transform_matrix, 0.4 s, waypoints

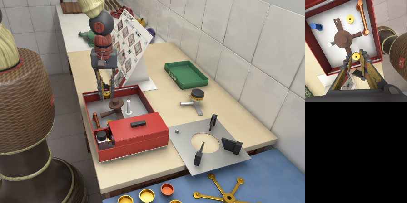R 442 -99 82, 0 0 -100, -100 5 0, 24. Base. Camera 473 -925 632, 15 80 -58, 99 -15 5
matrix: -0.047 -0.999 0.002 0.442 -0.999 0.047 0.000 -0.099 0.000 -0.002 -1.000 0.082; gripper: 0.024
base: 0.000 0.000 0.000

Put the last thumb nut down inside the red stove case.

matrix: -0.784 -0.621 -0.003 0.423 -0.621 0.784 0.001 -0.103 0.002 0.002 -1.000 0.081; gripper: 0.020
